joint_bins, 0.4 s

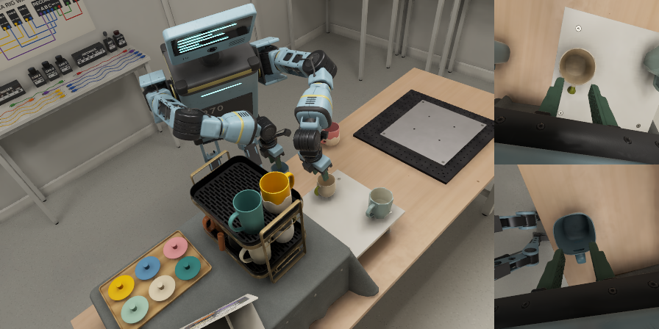R joints 124 -8 -116 96 -80 55 -7, 352 119 136, -2 11 -99, 96 27 1, 37. L joints 132 18 -125 69 -69 85 151, 589 211 244, -8 24 -97, 94 34 1, 38. Torso joints 446. Base. Camera 1426 -194 1237, -71 13 -69, 33 93 -16

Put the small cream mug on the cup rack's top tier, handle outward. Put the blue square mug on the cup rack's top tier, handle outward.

121 143 113 139 113 116 128 87 120 121 128 121 126 124 130 88 128 128 128 128
